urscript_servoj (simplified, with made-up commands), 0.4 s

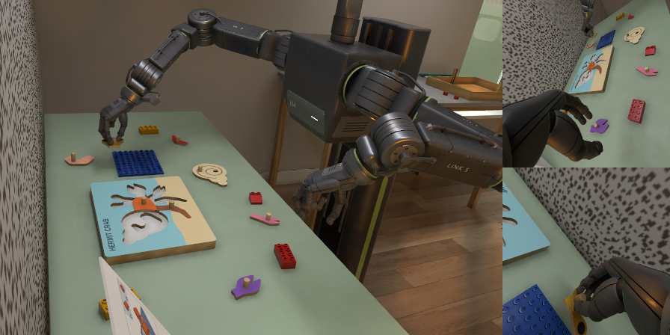R joints 102 53 -122 101 58 -40 54, 578 -244 92, 2 -4 -100, 98 22 1, 8, tips 13 27 105, 20 48 105, 6 48 105, -8 34 54, -18 33 48. L joints 112 120 -103 133 105 -70 -31, 299 372 182, 0 0 -100, -72 70 0, 35, tips 13 -16 105, 20 -63 105, 5 -63 105, -8 -34 55, -18 -33 49. Torso joints 636. Base. Camera 720 911 573, -41 -81 -42, -91 40 12
right: servoj([1.7756, 0.9276, -2.1286, 1.7675, 1.0154, -0.6955, 0.9397])
right: rq_move(229)
right: set_thumb([0.013, 0.027, 0.105])
right: set_index([0.020, 0.048, 0.105])
right: set_middle([0.006, 0.048, 0.105])
right: set_ring([-0.008, 0.034, 0.054])
right: set_little([-0.018, 0.033, 0.048])
left: servoj([1.9477, 2.0933, -1.7979, 2.3248, 1.8324, -1.2133, -0.5493])
left: rq_move(145)
left: set_thumb([0.013, -0.016, 0.105])
left: set_index([0.020, -0.063, 0.105])
left: set_middle([0.005, -0.063, 0.105])
left: set_ring([-0.008, -0.034, 0.055])
left: set_little([-0.018, -0.033, 0.049])
set_torso([0.636])
set_base([0.000, 0.000, 0.0000])

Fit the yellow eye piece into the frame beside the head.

right: servoj([1.6653, 0.6736, -2.0035, 1.5586, 1.7703, -0.5382, -0.2533])
right: rq_move(237)
right: set_thumb([0.014, 0.029, 0.104])
right: set_middle([0.006, 0.046, 0.105])
right: set_ring([-0.008, 0.034, 0.053])
right: set_little([-0.017, 0.033, 0.048])
left: servoj([1.9474, 2.0941, -1.7989, 2.3250, 1.8323, -1.2126, -0.5502])
left: rq_move(146)
left: set_middle([0.005, -0.062, 0.105])
left: set_ring([-0.008, -0.034, 0.056])
